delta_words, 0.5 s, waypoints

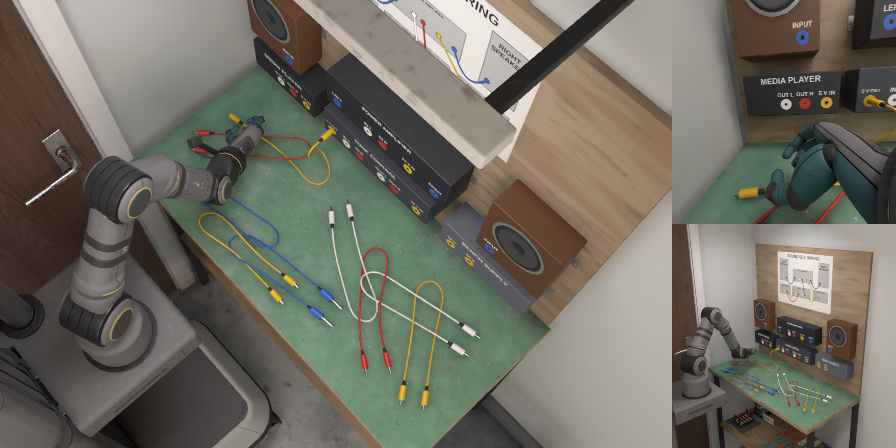R -201 1527 870, -25 61 75, 89 -16 43, 9, tips 14 24 91, 14 55 92, 6 37 62. Base. Camera 1593, 0 92 39, 100 0 0

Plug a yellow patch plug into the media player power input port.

R right 8 down 14 away 21 tipnear 11 ccw 25 tipleft 2 open 1t500499500i500500500m500500500 B500500500
